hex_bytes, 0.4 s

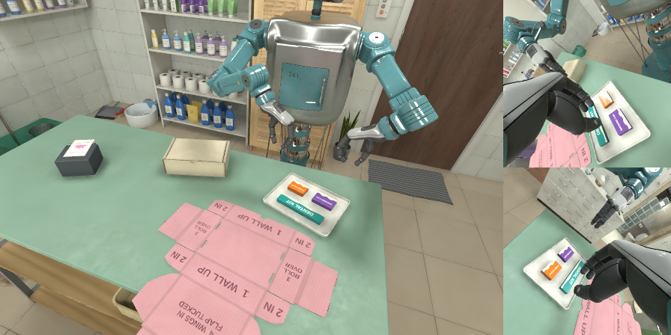R 110 481 737, -2 100 -9, 83 -4 -56, 23, tips 15 28 124, 21 66 125, 4 66 126. L 325 481 647, -8 100 -5, 82 4 -56, 24, tips 15 -27 125, 21 -66 125, 4 -66 125. Base. Camera 1465, 2 63 78, 100 -3 0

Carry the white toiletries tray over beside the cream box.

800800800800800800C15800800800800800800800800800800800800800800800C12800800800800800800800800800777A9E71C
